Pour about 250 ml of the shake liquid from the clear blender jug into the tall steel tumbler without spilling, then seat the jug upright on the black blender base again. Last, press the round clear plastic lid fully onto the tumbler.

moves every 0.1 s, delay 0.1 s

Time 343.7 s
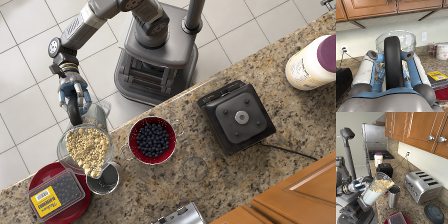C582 R441714278533467412452575454000t500492618i507500617m500505617r496500617e473703363

hold
hold
hold
hold
hold
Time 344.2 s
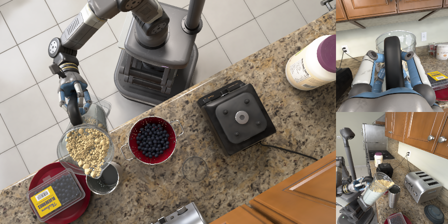C582 R441714278533467412452575454000t500492618i507500617m500505617r496500617e473703363

hold
hold
hold
hold
hold
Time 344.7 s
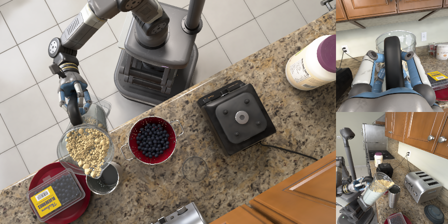C582 R441714278533467412452575454000t500492618i507500617m500505617r496500617e473703363

hold
hold
hold
R501494501496500499500
hold
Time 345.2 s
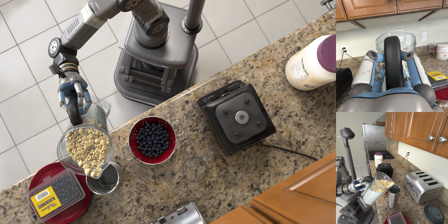C582 R441714278533467412452575454000t500492618i507500617m500505617r496500617e473703363

hold
hold
R501493500496500499500
R501492500494500499500
R501491499493500499500
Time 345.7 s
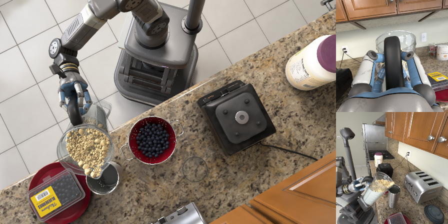C582 R441714278533465412453574452000t500492618i507500617m500505617r496500617e473704362

R501491499493500498500
R502490499493500498500
R502489499492500498500
R501487499491500498500
R501485499491500497500
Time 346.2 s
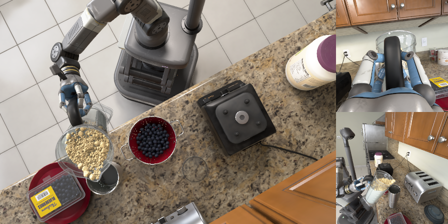C582 R441711277533457416455571446000t500492618i507500617m500505617r496500617e472704360

R502484499491500497500
R502483500491500498500
R503482500491500498500
R504482501491500497500
R505482502490499497500
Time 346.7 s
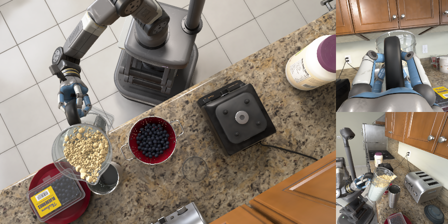C582 R442705276531448421457567439000t500492618i507500617m500505617r496500617e472704360

R507482504490498497500
R509482505490497497500
R511482505491497497500
R512483506491496497500
R513483507490495497500
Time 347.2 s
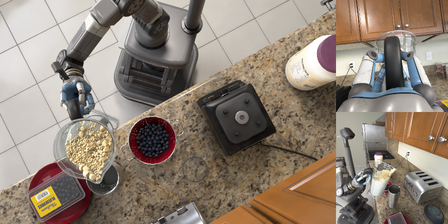C582 R446700277532440427462563432000t500492618i507500617m500505617r496500617e474704360

R514484507490495497500
R515485508491495497500
R515487508492495496500
R515487508492495496500
R514487507491495497500
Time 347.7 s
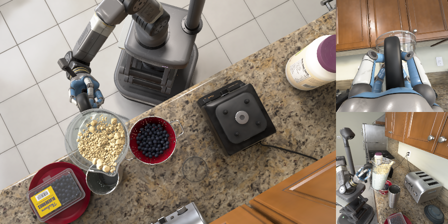C582 R453695281536433435471558424000t500492618i507500617m500505617r496500617e476703361

R513489507492495497500
R512490506493496497500
R511491506493496497500
R510491505
R507492504494498497500
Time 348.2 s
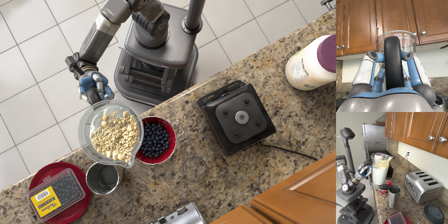C582 R460693284540429442479554419000t500492618i507500617m500505617r496500617e479702362

R505493503494498497500
R503493502
R502493502
R501493502494500497500
hold
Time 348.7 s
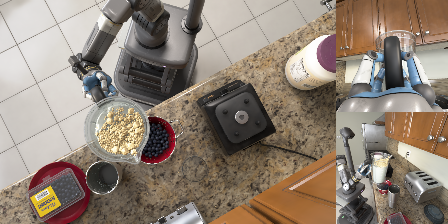C582 R463693285540428444481553418000t500492618i507500617m500505617r496500617e479702363

hold
hold
hold
R500493502
R499493502
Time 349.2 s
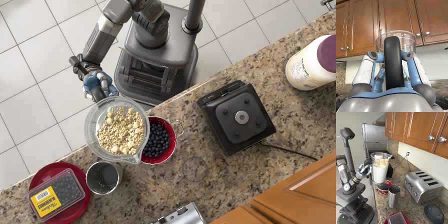C582 R463693285540427445482553417000t500492618i507500617m500505617r496500617e479702362

hold
hold
hold
hold
hold
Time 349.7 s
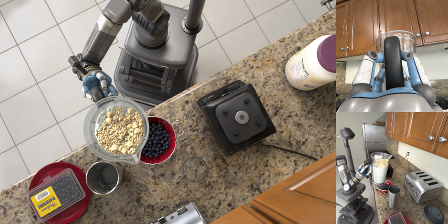C582 R462693285540427445482553417000t500492618i507500617m500505617r496500617e479702362

hold
hold
R501493502
R502491502495499497500
R504490502
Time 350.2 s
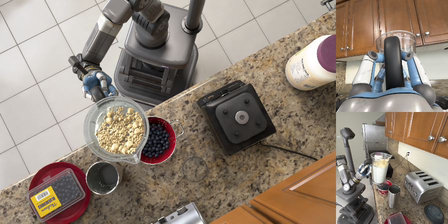C582 R463693285540427445482553417000t500492618i507500617m500505617r496500617e479702362

R506488502494499497500
R508486502494498497500
R511483502494496497500
R514482502495496497500
R518482503495495497500
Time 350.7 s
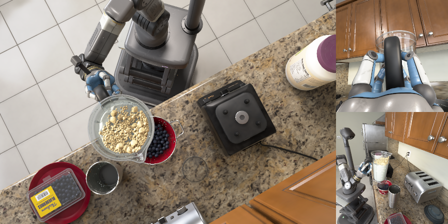C582 R467689285542426447486552416000t500492618i507500617m500505617r496500617e482702364

R521481503494495497500
R523480503494494497500
R525480503494494497500
R527482503494494497500
R528482503494493496500
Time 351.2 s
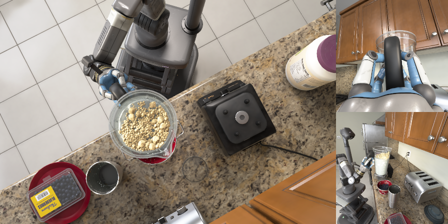C582 R478683285546425452494551414000t500492618i507500617m500505617r496500617e485701367

R529483504494493496500
R529485504494493496500
R529487504495494496500
R529488503495494496500
R529490503495493496500
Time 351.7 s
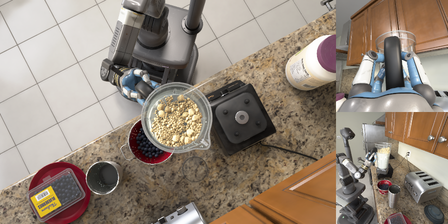C582 R495678286551423460507549413000t500492618i507500617m500505617r496500617e488701371

R529491503495493496500
R530492504495494496500
R530493504495494496500
R529493503495493496500
R529493503495493496500
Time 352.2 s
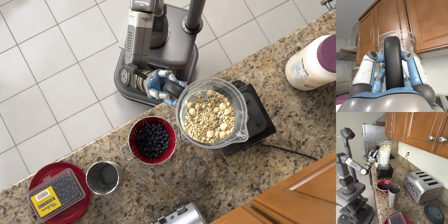C582 R512677287554422468518548414000t500492618i507500617m500505617r496500617e488701369

R529493503496494496500
R528493503496493496500
R527493504496493496500
R525493503496494496500
R523493503496494496500
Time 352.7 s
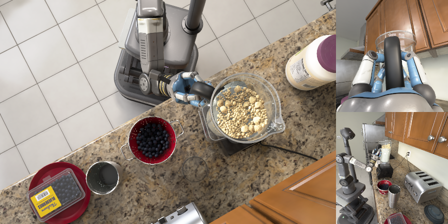C582 R528678287558422476529547417000t500492618i507500617m500505617r496500617e489701365

R521492502496494495500
R518492502497494495500
R515492502497495496500
R512493502497496496500
R509494502497496495500
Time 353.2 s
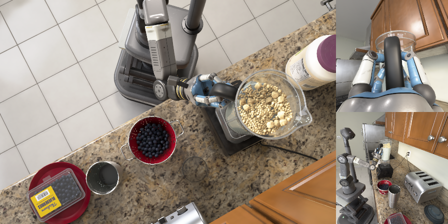C582 R538678287561422482537547420000t500492618i507500617m500505617r496500617e491702361

R507495502497497495500
R505495502497498495500
R503495502497498495500
R502496502
R501496502
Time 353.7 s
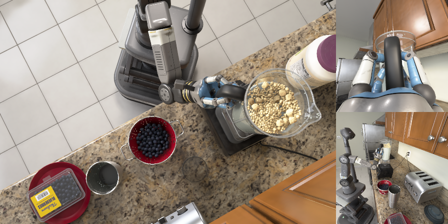C582 R542679286561422485541547422000t500492618i507500617m500505617r496500617e491702359

R500496502
R499495503498500494500
R499494503
R499493503498500494500
R499493502498500494500
